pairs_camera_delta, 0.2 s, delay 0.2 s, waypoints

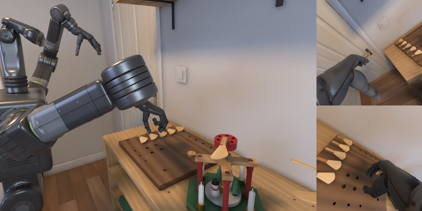R -14 101 786, 4 96 26, 95 -12 27, 31, tips 15 23 124, 24 69 125, 6 70 125, -10 40 66, -21 39 60. L -378 -283 1006, 4 96 27, -86 17 -49, 96, tips 15 12 123, 21 -106 124, 4 -106 125, -13 -107 122, -28 -104 102. Base. Camera 437, -4 -96 -27

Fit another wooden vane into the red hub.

R: position x=-51 y=+18 z=+91 rotation rx=-0.2 ry=-11.0 rz=-3.0 grip=+1 thumb thumb_x=+0 thumb_y=-1 thumb_z=+0 index index_x=+0 index_y=+0 index_z=+0 middle middle_x=+0 middle_y=+0 middle_z=+0 ring ring_x=+0 ring_y=+1 ring_z=-1 little little_x=+0 little_y=+0 little_z=+0 | L: position x=+0 y=+0 z=+1 rotation rx=+0.2 ry=+0.0 rz=+0.1 | base forward=+0 left=+0 turn_left=+0.0
